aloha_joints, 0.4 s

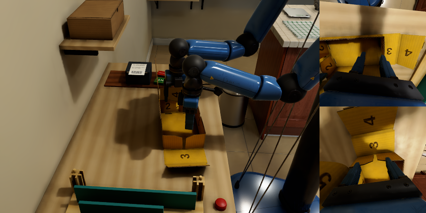R joints -14 22 82 0 -103 -71, 552 -98 83, 2 0 -100, -100 8 -2, 73. L joints -15 21 87 0 -108 -5, 539 96 102, 0 0 -100, 33 94 0, 42. Torso joints 831. Base. Camera 771 907 755, -12 -81 -57, -99 15 0
[-0.255, 0.362, 1.517, -0.002, -1.880, -0.079, 0.45, -0.247, 0.377, 1.433, -0.007, -1.796, -1.246, 0.77, 0.831, 0.000, 0.000, 0.000]

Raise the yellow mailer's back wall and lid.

[-0.182, 0.400, 1.363, -0.001, -1.765, 0.070, 0.45, -0.245, 0.380, 1.396, -0.002, -1.781, -1.248, 0.78, 0.830, 0.000, 0.000, 0.000]
